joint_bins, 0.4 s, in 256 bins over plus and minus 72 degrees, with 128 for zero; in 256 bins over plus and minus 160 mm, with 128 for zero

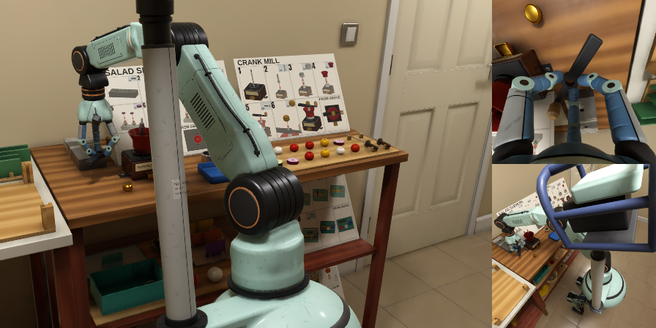R joints -17 31 68 -4 71 -29, 553 165 85, 0 -1 -100, 68 73 0, 21, tips 0 -27 146, 12 7 146, -12 7 145. Torso joints 192. Base. Camera -824 517 600, 80 -48 -37, -50 -86 4

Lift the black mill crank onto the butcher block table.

128 133 135 128 116 128 11 128 129 128 128 127 128 128 128 128 128 128 128 128
